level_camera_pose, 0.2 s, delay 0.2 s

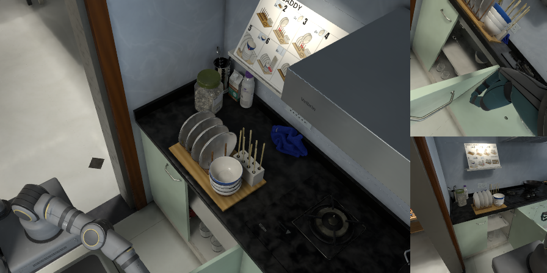R -76 1522 530, -1 100 9, 58 -7 81, 0, tips 12 35 104, 15 44 105, 5 37 57. Base. Camera 2323, 0 77 64, 100 0 0
R481881382499600509558493581000t500500500i500500500m500500500 B500500500

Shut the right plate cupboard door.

R478895390505600507556491582000t500503499i500497499
